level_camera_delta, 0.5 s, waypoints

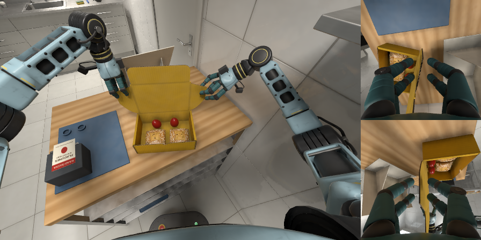R 105 388 454, -74 67 5, -8 -2 -100, 25, tips 19 -20 131, 19 21 131, -19 21 131, -19 -21 131. L -234 362 428, 6 100 1, -30 1 95, 26, tips 19 20 131, 19 -22 131, -19 -21 131, -19 21 131. Base. Head -6 52. Camera 1480, 0 79 61, 100 0 0

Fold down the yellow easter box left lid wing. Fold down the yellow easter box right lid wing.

R490509501500499500482t500510500i500491500m500491500r500507500 L502515499500500500484t500490500i500507500m500509500r500493500 B500500500
